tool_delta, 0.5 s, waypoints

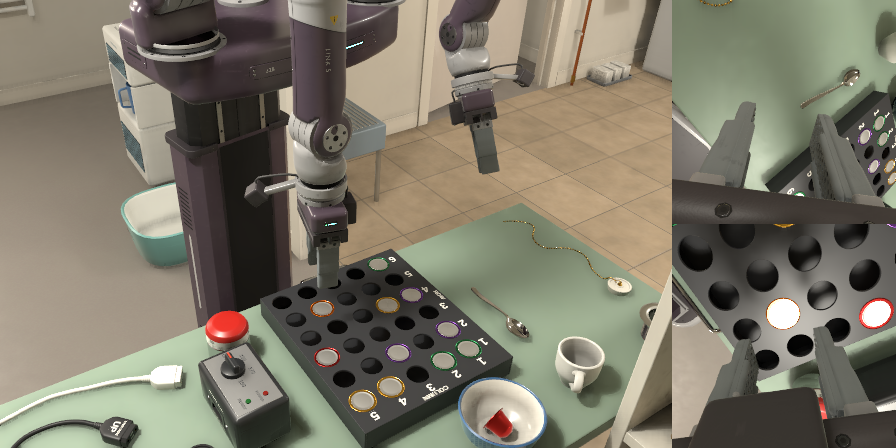R -17 606 754, 0 100 -1, 27 -2 -96, 46. L 258 560 973, 21 85 -48, -13 -47 -88, 44. Base. Camera 722, 0 57 82, 100 0 0

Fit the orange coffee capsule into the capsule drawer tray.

R500499470501500500497 L500500500 B500500500
